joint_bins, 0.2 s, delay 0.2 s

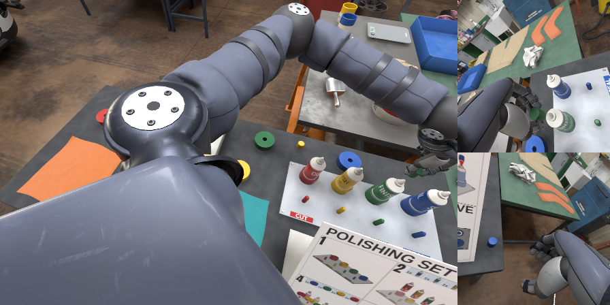R joints 11 76 -23 101 73 -45 6, 500 -432 967, -2 4 -100, 98 20 -1, 46, tips 15 16 124, 21 77 125, 4 77 125, -12 78 122, -27 80 109. L joints 88 32 -97 97 56 -60 59, 603 68 1046, 0 0 -100, -96 29 0, 17, tips 15 -29 124, 24 -61 125, 6 -62 125, -10 -41 61, -22 -40 55. Torso joints 798. Base. Head 65 58. Camera 79 62 1495, 22 48 -85, 91 -42 0

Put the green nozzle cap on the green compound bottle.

130 126 128 128 125 126 128 122 128 128 128 128 128 128 128 128 128 128 128 128 128 128 128 127 126 127 126 128 128 127 5 128 128 128 128 128 128 128 128 128 128 128 128 128 128 128 128 128 128 128 128 128
